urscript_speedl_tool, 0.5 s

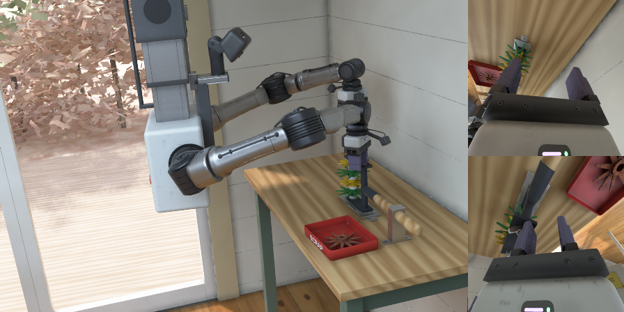R 336 676 1733, 0 100 0, -56 0 -83, 40. L 375 600 2004, 0 100 -1, 90 0 45, 80. Base. Camera 868, -3 33 94, 100 10 0

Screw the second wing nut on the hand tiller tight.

speedl(in_tool([-0.042, -0.056, 0.002, 0.00, 0.00, -0.13]), a=5) # right
rq_move(147) # right
speedl(in_tool([0.000, 0.000, 0.000, 0.00, 0.00, 0.00]), a=5) # left
rq_move(37) # left
set_base([0.000, 0.000, 0.000])
